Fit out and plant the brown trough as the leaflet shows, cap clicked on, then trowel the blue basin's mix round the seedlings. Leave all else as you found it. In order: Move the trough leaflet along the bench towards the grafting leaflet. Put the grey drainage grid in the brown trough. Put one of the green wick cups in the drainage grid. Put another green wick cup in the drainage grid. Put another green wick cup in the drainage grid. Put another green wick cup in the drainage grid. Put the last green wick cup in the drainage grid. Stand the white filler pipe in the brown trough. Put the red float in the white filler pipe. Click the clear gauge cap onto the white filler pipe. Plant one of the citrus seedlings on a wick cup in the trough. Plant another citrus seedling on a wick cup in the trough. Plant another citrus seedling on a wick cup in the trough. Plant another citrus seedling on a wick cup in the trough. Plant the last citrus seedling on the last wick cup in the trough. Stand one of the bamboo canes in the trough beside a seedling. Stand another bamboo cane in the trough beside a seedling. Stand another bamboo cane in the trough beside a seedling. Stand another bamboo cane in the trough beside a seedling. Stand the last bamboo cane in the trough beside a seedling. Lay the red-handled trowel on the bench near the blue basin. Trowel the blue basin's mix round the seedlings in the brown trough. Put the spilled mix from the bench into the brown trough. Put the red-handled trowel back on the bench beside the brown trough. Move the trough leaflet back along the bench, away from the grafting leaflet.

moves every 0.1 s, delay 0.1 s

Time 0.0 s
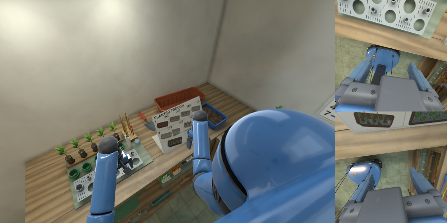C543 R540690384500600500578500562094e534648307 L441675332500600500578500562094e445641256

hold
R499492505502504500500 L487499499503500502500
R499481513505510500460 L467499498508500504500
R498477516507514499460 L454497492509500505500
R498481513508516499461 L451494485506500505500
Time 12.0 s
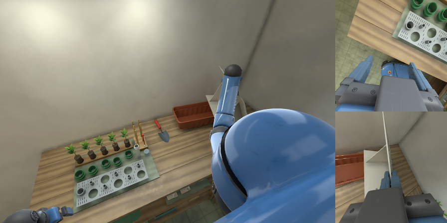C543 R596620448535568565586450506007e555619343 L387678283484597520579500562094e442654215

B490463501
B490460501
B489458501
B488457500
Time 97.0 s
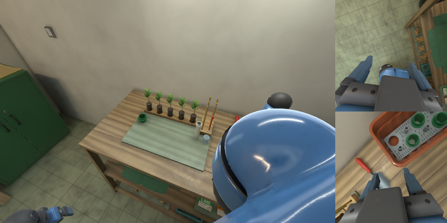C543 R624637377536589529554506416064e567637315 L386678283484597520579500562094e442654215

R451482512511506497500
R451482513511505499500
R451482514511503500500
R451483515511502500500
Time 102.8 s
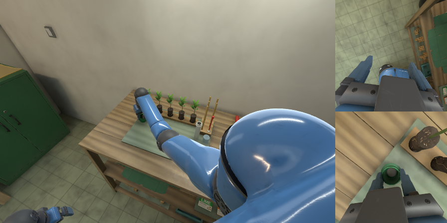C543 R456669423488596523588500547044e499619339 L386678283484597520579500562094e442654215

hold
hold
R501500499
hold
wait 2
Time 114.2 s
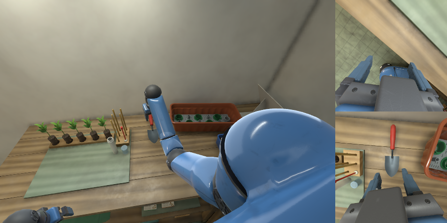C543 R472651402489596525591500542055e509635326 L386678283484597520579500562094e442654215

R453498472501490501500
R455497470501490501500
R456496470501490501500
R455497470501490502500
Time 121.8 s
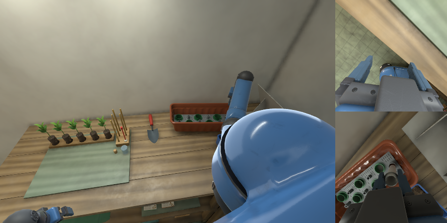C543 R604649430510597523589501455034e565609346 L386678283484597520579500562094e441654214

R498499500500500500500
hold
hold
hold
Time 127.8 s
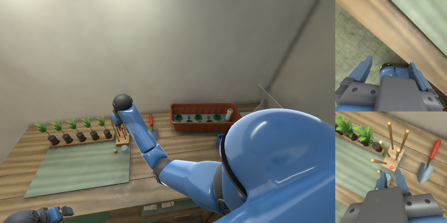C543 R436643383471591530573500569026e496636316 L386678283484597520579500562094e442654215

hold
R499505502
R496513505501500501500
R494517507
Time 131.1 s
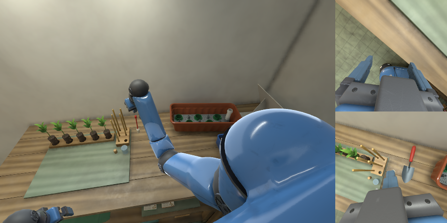C543 R456629397472587542583500556000e502634324 L386678283484597520579500562094e441654215

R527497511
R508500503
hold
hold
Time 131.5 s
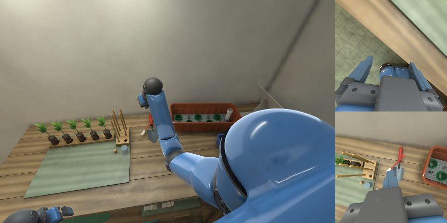C543 R468627402475585546588500548000e507635325 L386678283484597520579500562094e441654215

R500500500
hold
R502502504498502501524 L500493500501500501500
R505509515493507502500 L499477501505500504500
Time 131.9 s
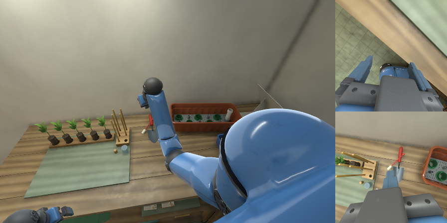C543 R469627402475585546588500548000e507635325 L386678283484597520579500562094e442654215

R508514522489511503500 L498464502508500506500
R508514521488512505500 L497461502509500507500
R507513517488512506500 L497467501507500506500
R506512515488513506500 L499483500504500503500
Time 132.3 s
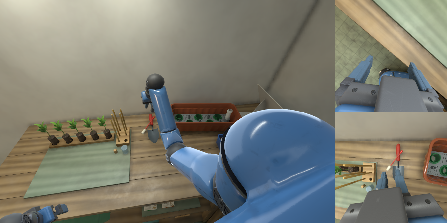C543 R471633410477590537593510534024e509631331 L385665284476592530579500562094e442654214

R505512515488513506500
R505513516489512507500
R505513516489513508500 L500500500
R505513516490513509500
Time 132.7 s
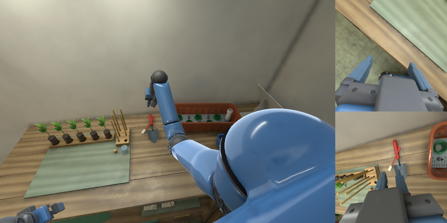C543 R474639417473593525596524512024e511625338 L385660284474590534579500562094e442654215

R506514519491512509500
R507518523491512509500
R507516522493510508500
R504509512497505505500
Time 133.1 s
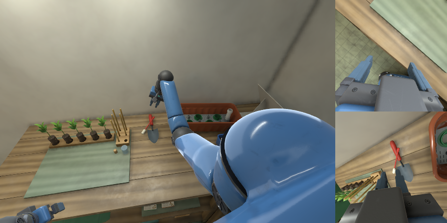C543 R476646426465592516592537488024e515620344 L385660284474590533579500562094e442654215

hold
hold
hold
hold
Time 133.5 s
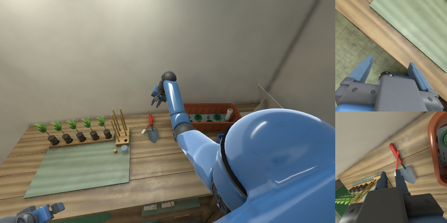C543 R477648429461591515590541483024e516618346 L385660284474591533579500562094e442654214

hold
R499499500
R499499500
hold
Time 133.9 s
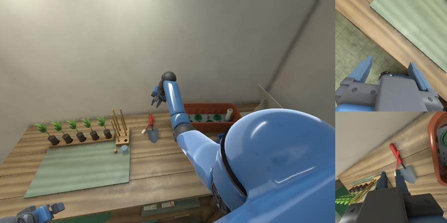C543 R477648429461591515590541483024e516618345 L385660284474591533579500562094e442654214

hold
R500501500 L500501500
R500506500e500506500 L500506500e499506501
R500514500e500515501 L500514500e499515501
R500522500e500520500 L500521500e500521500
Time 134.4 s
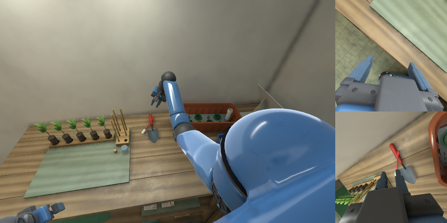C543 R477648429461591515590541483024e516618346 L385661284474591533579500562094e442654215

R500526500e500522499 L500525500e502521498
R500524500e500521499 L500524500e502520498
R500520499e500520500 L500520500e500520500
R500519499e500520500 L500519499e500520500
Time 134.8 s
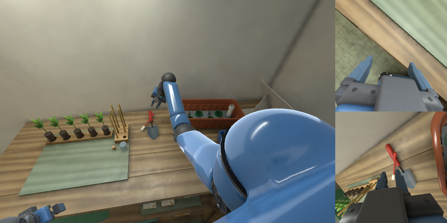C543 R477650429462591515590541483024e516618345 L385662284474591533579500562094e442654214

R500519500e500519500 L500519499e500520500
R500516500e500518501 L500516500e498519502
R500510500e499515502 L500510500e497517504
hold
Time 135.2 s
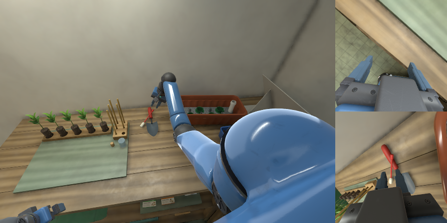C543 R477649429461591515590541483024e516618345 L385661284474591533579500562094e442654214

hold
hold
hold
hold
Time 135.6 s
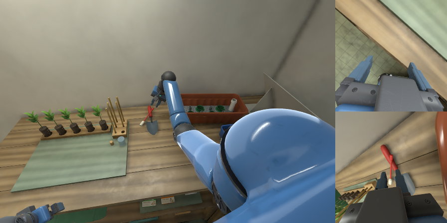C543 R477648429461591515590541483024e516618346 L385660284474590533579500562094e442654215

R504495507497504503500
R506492514494509507500
R505507516494510508500
R503524514496508507500
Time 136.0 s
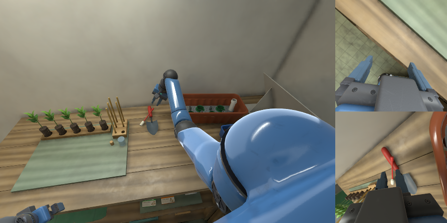C543 R478646432458590514586544475024e518614349 L385660284474591533579500562094e442654215

R501519508498505504500
R500506502
hold
hold
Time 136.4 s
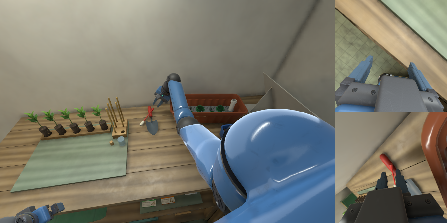C543 R479653436453587513581549467024e519613350 L385660284474591533579500562094e442654214

R495509502500500501500
R490518504
R489519504500501500500
R491516503
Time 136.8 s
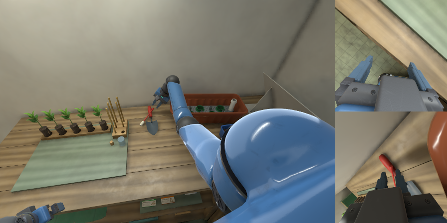C543 R477657437452587513580549467024e518611351 L385660284474590533579500562094e441654215

R493513502
R494511501
R494511501
R494511502
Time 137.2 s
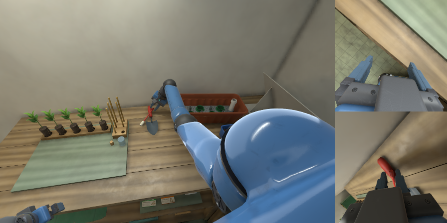C543 R473663438453587514580549466024e517609352 L385660284474591533579500562094e442654215

R496506502
hold
hold
R501500499500500501476
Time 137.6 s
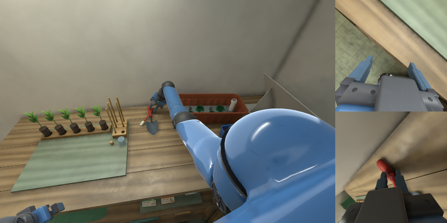C543 R471666439453587514580549466024e516607353 L385660284474591533579500562094e442654214

hold
hold
hold
hold
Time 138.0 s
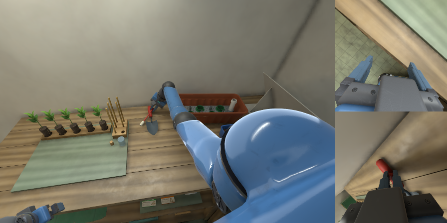C543 R471667439452587514580550466011e516607353 L385660284474591533579500562094e442654214

hold
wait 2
R500488500
R500475500
R500469499
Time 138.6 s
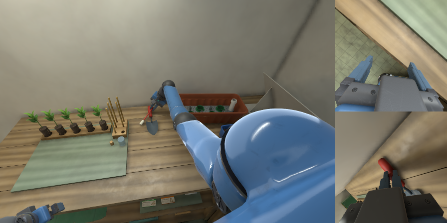C543 R471663439452587514580550466011e516608352 L385660284474591533579500562094e442654214

R499468499
R499471500
R500477500
R500487500
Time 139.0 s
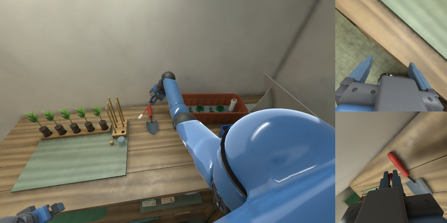C543 R471650439452587514580550466011e516608353 L385660284474591533579500562094e442654215

hold
hold
hold
L500499500
R501495500e500495500 L500495500e500495501
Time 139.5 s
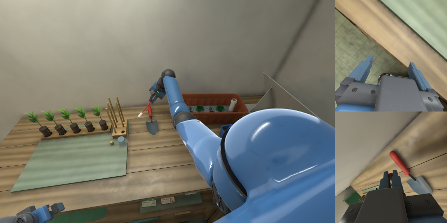C543 R471648439452587514580550466011e516607353 L385660284474591533579500562094e442654214

R501487500e500488500 L500488500e500487500
R500480500e500481500 L500480500e499481501
R500475499e499479500 L500475499e498479503
R500474499e499479500 L500475499e498479503
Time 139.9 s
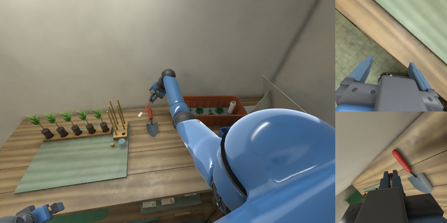C543 R471647439452587514580550466011e516608353 L385659284474591533579500562094e441655215

R500478500e500480500 L500478500e499480501
R500481500e500480500 L500480500e500480500
R500481500e500480500 L501481500e500480500
R500482500e500481500 L501482500e501480499
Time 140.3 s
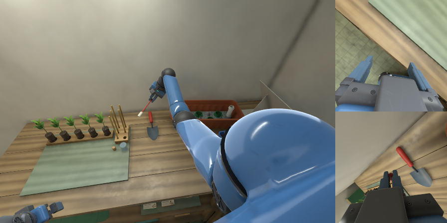C543 R471646439452587514580550466011e516608353 L385658284474591533579500562094e441655216

R500486500e500482499 L500487500e503481497
Re500490499 Le502489497
hold
hold
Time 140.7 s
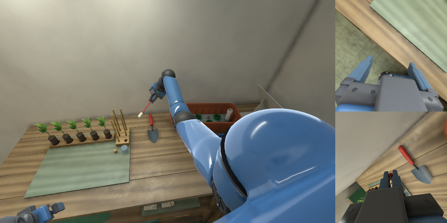C543 R471648439452587514580550466011e515607353 L385661284474591533579500562094e441654215

R500499500
hold
R505497498500500499500
R523488495501500498500
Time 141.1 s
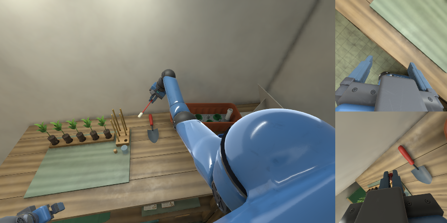C543 R472648438452587514580550466011e516607353 L385660284474591533579500562094e442654214

R541478492503501496500
R547473491504501494500
R547471492504501491500 L501499499
R549473493505501490500
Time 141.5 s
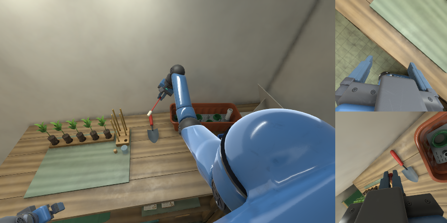C543 R489638435459589519583545467011e521613350 L385660284474591533579500562094e441654215

R550476494506501489500
R552480495507502489500
R554483497508502488500
R556486497508502488500
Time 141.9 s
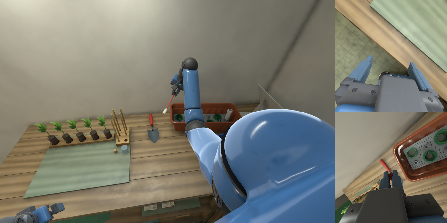C543 R511628433474592530589534469011e528616348 L385660284474591533579500562094e442654214

R557487497509502488500
R556489496508502489500
R556490494507502489500
R555491492506502489500
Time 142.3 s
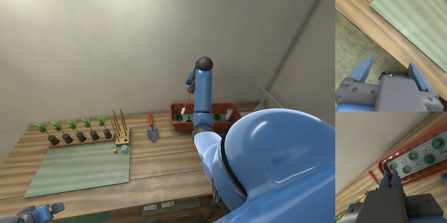C543 R536623431491591542593523470011e536620346 L385660284474591533579500562094e442654215

R554493489505502490500
R555493488504501492500
R554494487502501493500
R553497487501501494500
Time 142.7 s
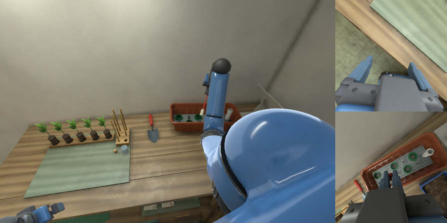C543 R561620426504588548595512470011e545623342 L385660284474591533579500562094e442654215

R553500488501501496500
R554503489502501496500
R553507489503501494500
R550515489504501493500
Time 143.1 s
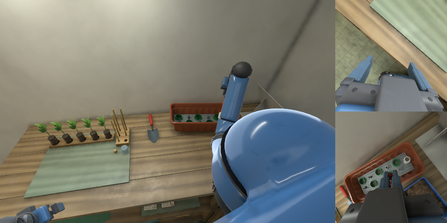C543 R585620421511586550595506469011e555624338 L385660284474591533579500562094e442654214

R542519491505501493500
R524512495
R506503498
hold
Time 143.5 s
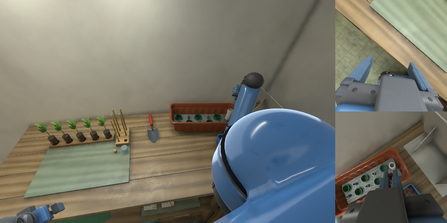C543 R599626418518582554595500468011e560629331 L385660284474590533579500562094e441654215

hold
hold
R501498501501501499500
R503491507506501498500
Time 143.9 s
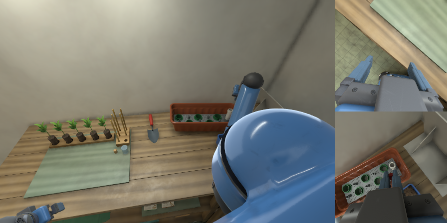C543 R599626418519582554595500468011e560629331 L385660284474591533579500562094e442654214

R504484513512500496500
R504484513515500495500
R503487511515500495500
R503490510515500495500
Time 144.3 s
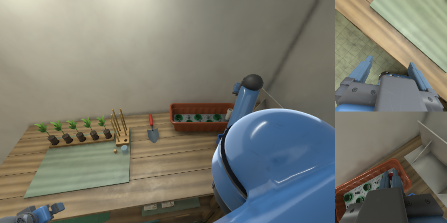C543 R601621423524570568594500467011e560631329 L385660284474591533579500562094e442654214

R503493509516500495500
R504495509516500495500
R504496509515500494500
R503498509515500494500
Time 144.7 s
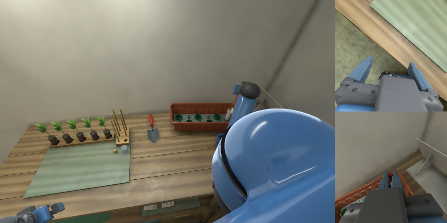C543 R602618427528550582594500467011e557636323 L385660284474591533579500562094e442654215

R502501509515500495500
R503505508514500496500
R503509507513500496500
R502507504508500497500
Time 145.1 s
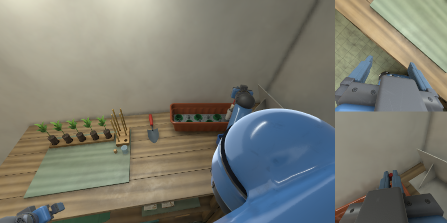C543 R604619431531529590594500467011e554641317 L385660284474591533579500562094e442654215

R500502501
hold
hold
R500502500499500501500
R500504500498499501500
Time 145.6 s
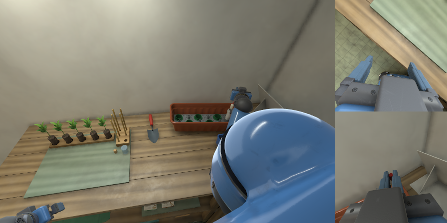C543 R604620432532524592594500467011e552642315 L385660284474591533579500562094e442654215

R500507500498499501500
R500509500
R500511499
R500510499
